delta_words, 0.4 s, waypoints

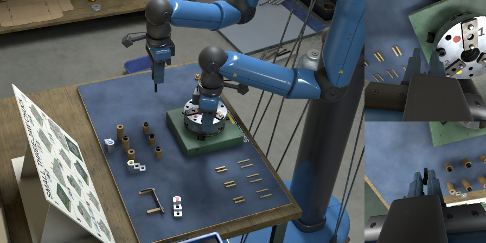R -33 1089 1427, 0 100 0, 31 0 -95, 12. L 112 1135 1276, 0 100 0, 16 0 99, 19. Base. Camera 1250, 2 66 75, 100 -4 0

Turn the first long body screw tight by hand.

R left 3 down 2 away 1 tipaway 0 close 12 L left 23 down 1 near 3 tipaway 0 open 1 B501500499
